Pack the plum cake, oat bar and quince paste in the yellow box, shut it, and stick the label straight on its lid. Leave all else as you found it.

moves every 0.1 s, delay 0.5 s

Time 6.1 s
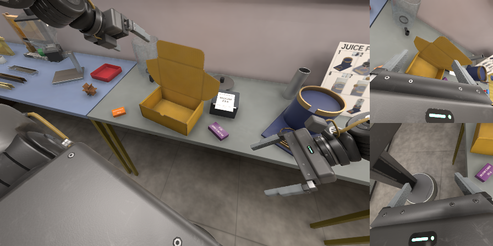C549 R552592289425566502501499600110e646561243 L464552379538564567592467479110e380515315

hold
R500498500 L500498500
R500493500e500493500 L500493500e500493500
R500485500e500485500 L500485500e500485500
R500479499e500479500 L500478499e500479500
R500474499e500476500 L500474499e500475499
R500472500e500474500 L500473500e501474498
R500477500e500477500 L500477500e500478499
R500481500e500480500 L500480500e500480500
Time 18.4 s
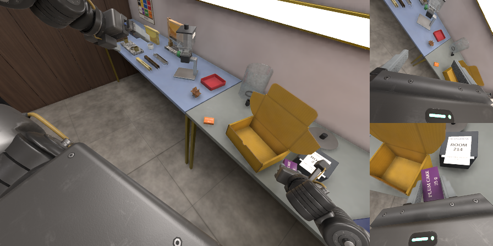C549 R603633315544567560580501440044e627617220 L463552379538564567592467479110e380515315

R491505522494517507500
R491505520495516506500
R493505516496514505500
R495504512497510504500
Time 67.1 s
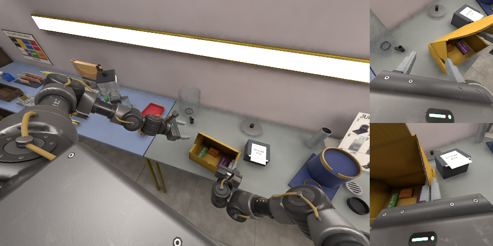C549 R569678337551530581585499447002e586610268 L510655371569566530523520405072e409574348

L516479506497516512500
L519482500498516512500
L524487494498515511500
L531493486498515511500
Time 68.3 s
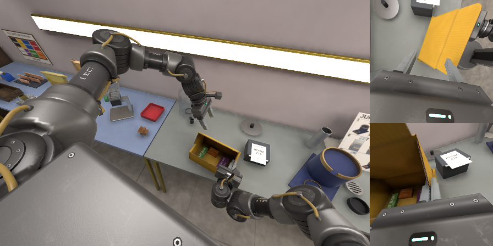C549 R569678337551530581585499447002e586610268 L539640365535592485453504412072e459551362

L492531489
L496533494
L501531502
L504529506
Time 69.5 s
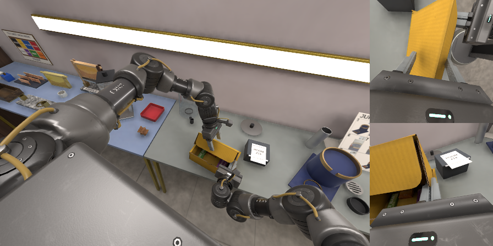C549 R569679338551530581585499447002e586610268 L545666355528594481445499416056e473567359

hold
hold
hold
R500500500
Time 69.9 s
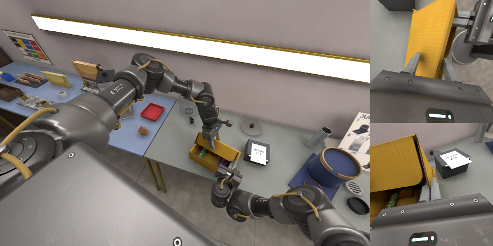C549 R569678337551530581585498447002e586610268 L545666355528594481445500416054e473568359

Re502495504
Re503490507 Le500498501
Re503487509
Re502489507
Re502490506
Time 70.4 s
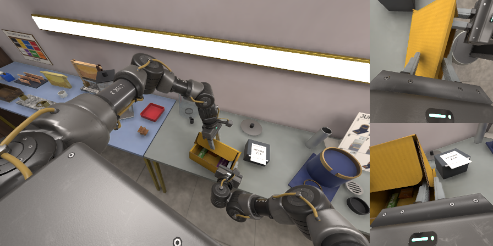C549 R569679337551529581585499447014e586610268 L545666355528594481445500416054e473568359

hold
Re500493505
hold
Re497493505
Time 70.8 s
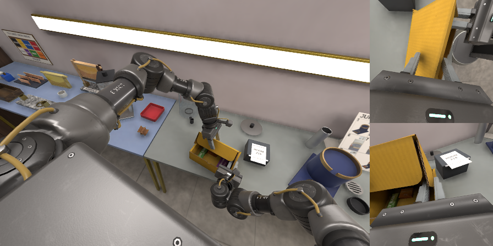C549 R569678337551529581585499447014e586606271 L545666355528594481445500416054e473567359

hold
Re493496505
Re491497505
Re489498504
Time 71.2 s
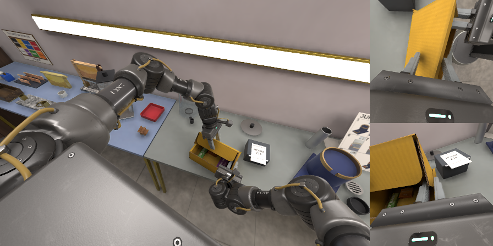C549 R569678338551529581585499447014e586603274 L545666355528594481445500416054e473567359

Re488499503
R498499497
R495497491e498503499
R491495484
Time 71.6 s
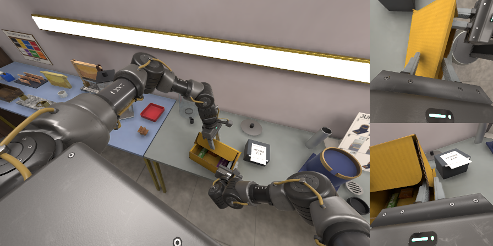C549 R568678338551529581585499447014e583601275 L545666355528594481445500416054e473567359

R486493478
R486492477
R488493481
R493496488
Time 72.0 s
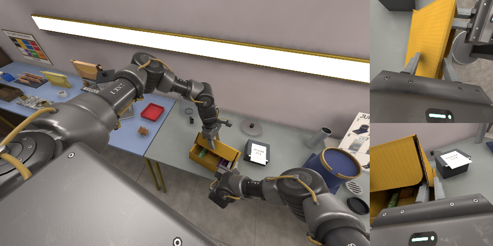C549 R568678336551529581585499447014e581601276 L545666355528594481445500416054e474567359

R496498494
hold
hold
hold
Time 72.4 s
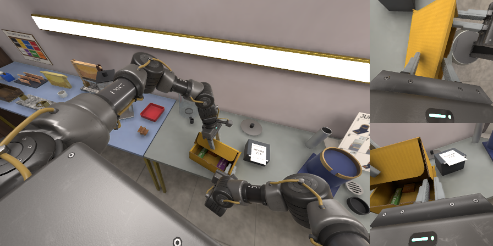C549 R562675327551529581585499447014e584605273 L545666355528594481445500416054e473567359

R503499495498497501500 L498505498504500497500
R506497489497493501500 L495509495508500495500
R509495484496489502500 L492515492511500493500
R510494480495487503500 L492519490513500492500
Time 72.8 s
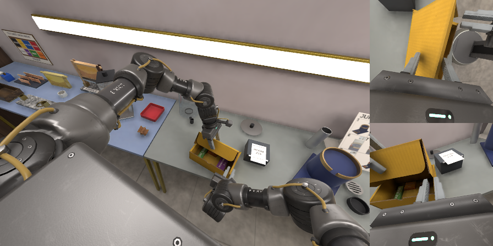C549 R561674326551529581585499447014e585606272 L545666355528594481445500416054e473567359

R512493477494486503500 L492522490513500491500
R513493477494486503500 L493522491510500493503
R511495482495488502500e502475512 L493519492504500498500
R508496487497492501500e499487507 L494516492497500502513
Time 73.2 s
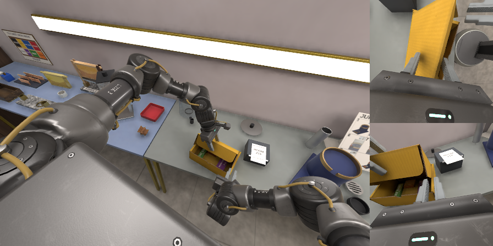C549 R564673321541534585590499457014e591602273 L543669353536593493446515417054e468569360

R504498494498496501500e499496502 L495513493490500506500
L495513492486500509507
L496511493487500509500
L497510495490500507500
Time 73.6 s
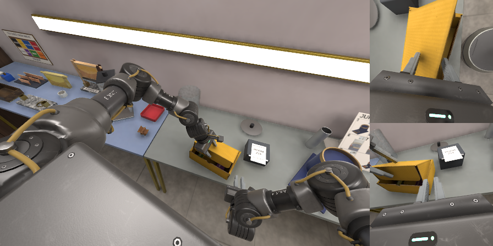C549 R568670312523541588597500475014e596589278 L541677349543590503447528420065e461577358

L497510495492500505500
L497509496494500504500
hold
L500502499499500501500
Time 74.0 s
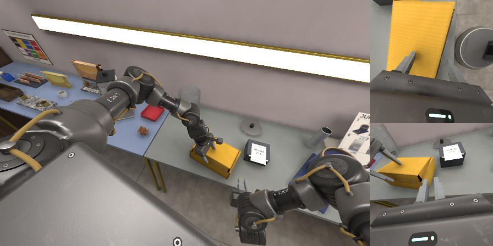C549 R569670311520543588597500477014e595588279 L539681346534593490445511417075e466578357

L500501500
hold
hold
R500501501498502503521 L500488502499499499500
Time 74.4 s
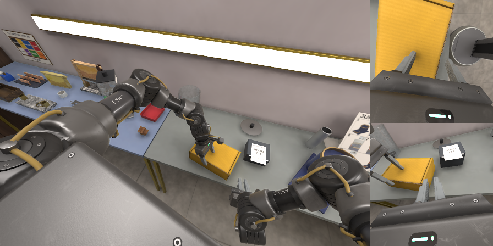C549 R569670311521543588597500477014e595588278 L538684345529594482445501416075e469580356

R501501502496505506500 L500477505499498498460
R503501504494508510500 L502476515497495493460
R504502505493510512500 L502485522495491489460
R504503505492510513500 L502493528494489486460
R503503505492511513500 L502498529494489485460
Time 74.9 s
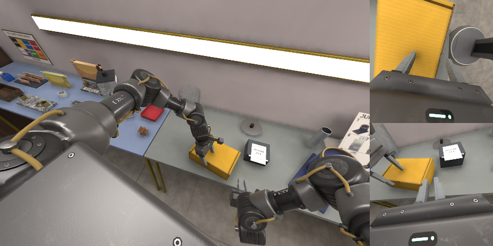C549 R569670311521543588597500477014e595588279 L538684345529594481445500416075e468579357

R503502505492511513500 L501500530494489485460
R503502505492510514500e517485497 L501499530494489485500
R503502505492509515500e519483496 L502498529494489485500
R502503504493509516500e523488492 L502498528495489486500
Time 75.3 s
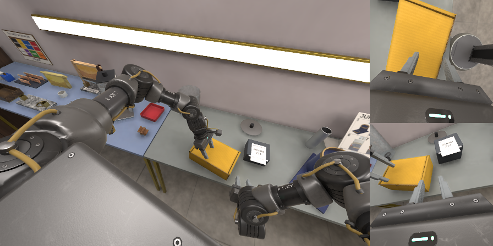C549 R570671312524554581593512465035e599583279 L539676352541589480453502412047e458578358

R502503505495508517500e526490488 L500499524496491489500
R502503505496506517500e529493484 L500499518497493491500
R503502505498504518500e530495481 L501499509
R502503505499503519500e532502476 L501500502
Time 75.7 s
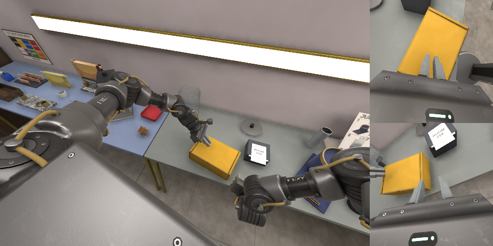C549 R571672314523567570583525449035e606577278 L539675364562576481468502405000e449585356

R502502505501502519500e532508471
R502502504502502519500e530515467
R502502504504501519500e527519465
R503503505506500519500e524523463
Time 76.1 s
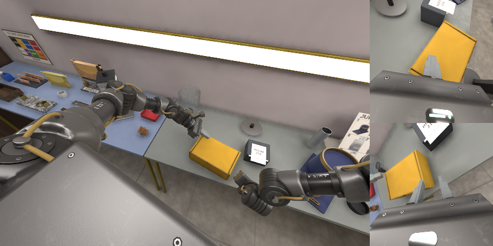C549 R572673317511577563567541438035e617575271 L539675373575565485480500402000e447590353

R505503505507499518500e520526461
R507503505507500517500e515527462
R511505506508501518500e511528463
R515506508509502517500e506526469
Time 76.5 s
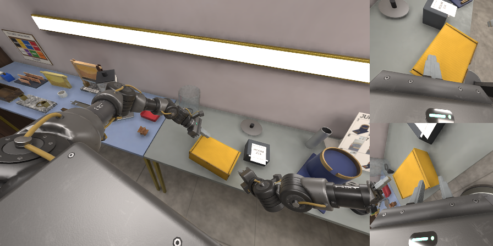C549 R573674319494577564553556437035e629580259 L539675374575565485480500402000e446590354

R521507509510502516500
R525508511511503515500
R531510513513505514500
R536511514514506513500
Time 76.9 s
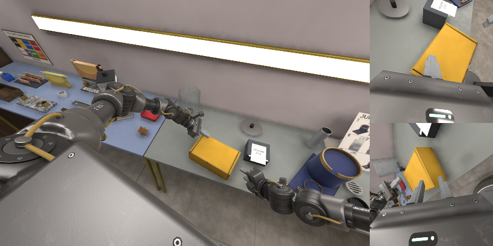C549 R575675322475566571536574443035e636591244 L539675374575565485480500402000e446590354

R539512514513506512500
R540512515513507511500
R532510512511506509500
R523507508508504506500
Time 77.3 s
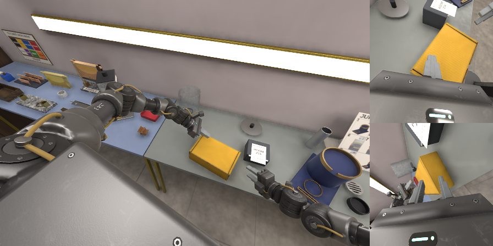C549 R587678327465545582513589457035e635601234 L539675374575565485480500402000e446590354

R512504504505503503500
hold
hold
hold
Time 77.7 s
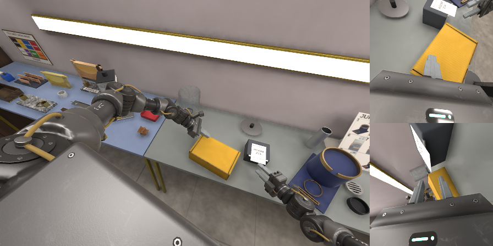C549 R601682333466526591497596471035e624616231 L539675374575565485480500402000e446590354

hold
R497501509
R494501517
R492501520
